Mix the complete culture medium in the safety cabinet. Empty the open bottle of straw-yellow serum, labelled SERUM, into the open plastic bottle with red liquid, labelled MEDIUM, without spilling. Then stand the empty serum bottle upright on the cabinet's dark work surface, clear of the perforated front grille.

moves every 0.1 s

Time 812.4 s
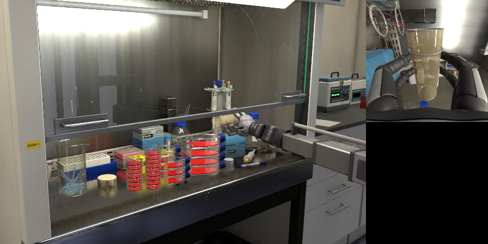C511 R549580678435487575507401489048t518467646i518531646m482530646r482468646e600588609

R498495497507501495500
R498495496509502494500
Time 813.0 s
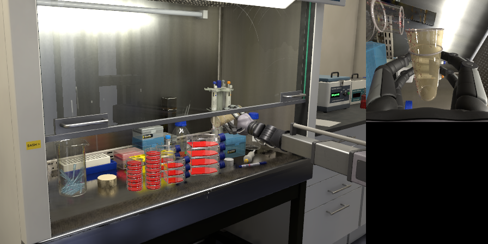C511 R548577675436481574494405471048t518467646i518531646m482530646r482468646e599588607

hold
R500500500
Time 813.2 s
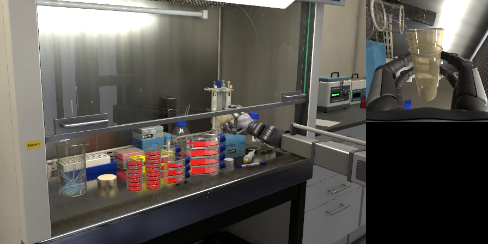C511 R548577675436481574494405470048t518467646i518531646m482530646r482468646e599588607

hold
hold
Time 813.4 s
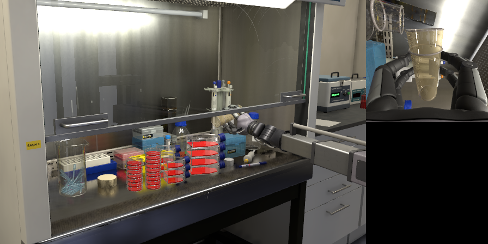C511 R548577675436481574494405471048t518467646i518531646m482530646r482468646e599588607

R500500501498499502500
R501501501495499504500
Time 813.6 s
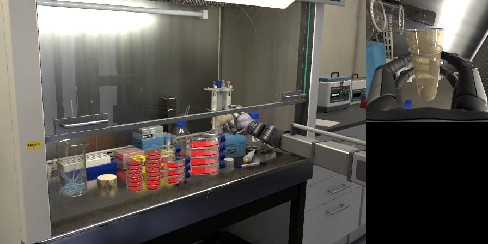C511 R548577676436481574495404471048t518467646i518531646m482530646r482468646e599588607

R502503503491498507500
R503504504488497510500
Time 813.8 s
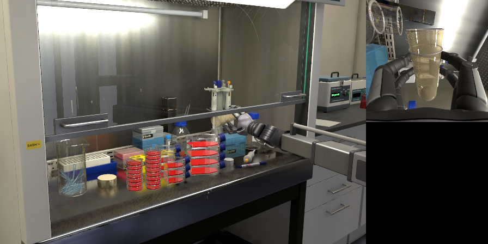C511 R549577676436482575500403477048t518467646i518531646m482530646r482468646e599588608

R505505505485496513500
R507505504482496516500
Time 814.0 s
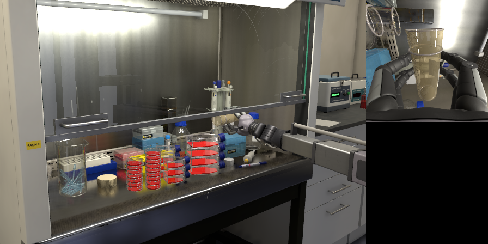C511 R550578677435484574510401488048t518467646i518531646m482530646r482468646e600588609

R508504502481496518500
R510502500482497518500
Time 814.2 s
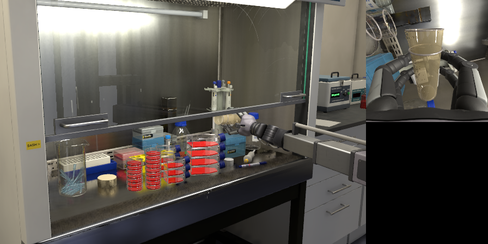C511 R551579678435486575524403502048t518467646i518531646m482530646r482468646e602588609

R515500496483497518500
R523499493484498519500
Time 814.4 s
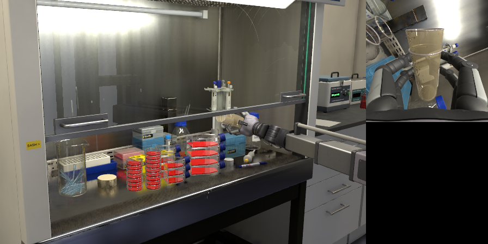C511 R554580677435486575537408515048t518467646i518531646m482530646r482468646e604588608

R533501491484500517500
R542505489483501516500
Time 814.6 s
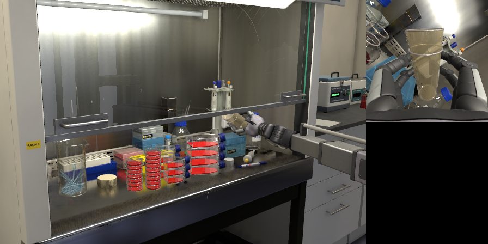C511 R561580675437487576549416525048t518467646i518531646m482530646r482468646e610588605

R545507490484502515500
R546507492484504514500
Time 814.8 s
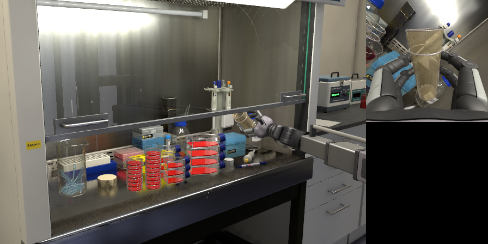C511 R571581673439489579558426534048t518467646i518531646m482530646r482468646e618588601

R541508498484504515500
R536508503483504517500
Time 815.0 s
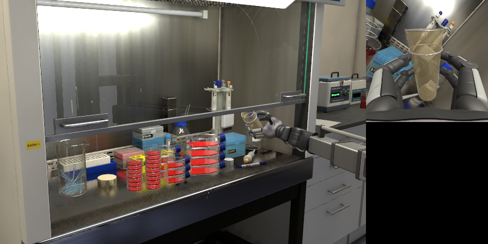C511 R580583672443492581567437541048t518467646i518531646m482530646r482468646e624588598

R529507509483504519500
R524507511483504520500
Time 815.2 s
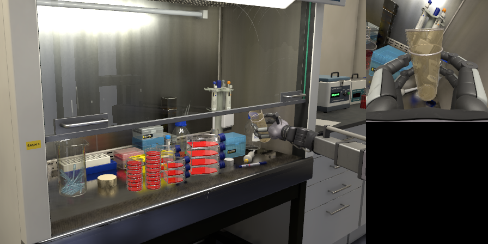C511 R587585674446494584576453546048t518467646i518531646m482530646r482468646e628588598

R520507513484503519500
R518506515485503519500
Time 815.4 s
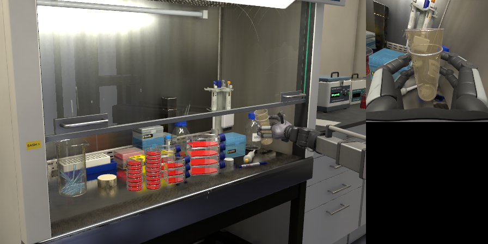C511 R592586676449497586582470548048t518467646i518531646m482530646r482468646e631588600

R515505514486504518500
R511504511489504515500
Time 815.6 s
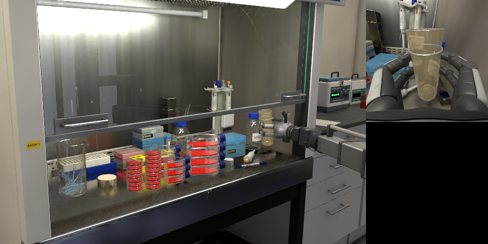C511 R595587679451499587587487548048t518467646i518531646m482530646r482468646e632588602

R508503507492502510500
R505502505495501506500
